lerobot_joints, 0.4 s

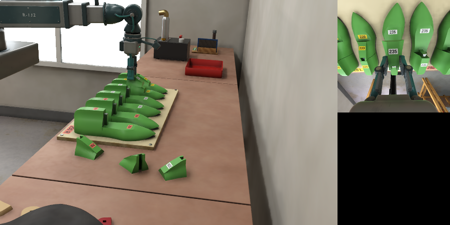R joints -9 93 42 42 0 -93 9, 588 86 132, 0 0 -100, 0 -100 0, 28. Torso joints 623. Camera 907 -1310 493, -11 94 -33, 99 14 5
{"j1.pos": -9.1, "j2.pos": 92.8, "j3.pos": 42.2, "j4.pos": 42.2, "j5.pos": 0.0, "j6.pos": -92.6, "j7.pos": 9.2, "grip.pos": 29, "t1.pos": 623.3}

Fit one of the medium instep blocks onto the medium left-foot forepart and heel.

{"j1.pos": -9.2, "j2.pos": 90.9, "j3.pos": 41.0, "j4.pos": 41.0, "j5.pos": 0.0, "j6.pos": -90.7, "j7.pos": 9.3, "grip.pos": 0, "t1.pos": 623.4}
